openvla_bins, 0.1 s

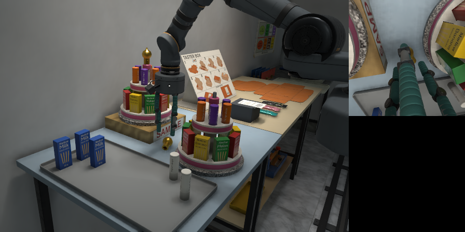R -22 45 973, -4 94 34, 100 4 0, 50. Base. Camera 447, 4 -94 -34

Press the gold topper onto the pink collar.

128 128 128 128 128 128 100 128 128 128
